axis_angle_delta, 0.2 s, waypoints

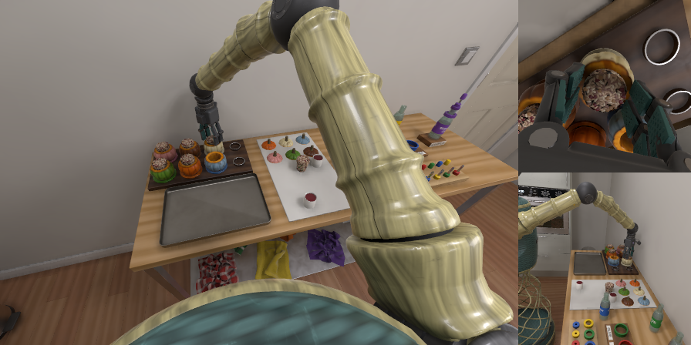R 898 -26 98, 0 1 -100, -74 -68 -1, 61. Base. Head -16 45. Camera 128 -23 620, 67 -20 -71, -28 -96 0

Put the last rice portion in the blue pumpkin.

position: -0.1 -0.2 1.7
base: 0.0 0.0 0.0
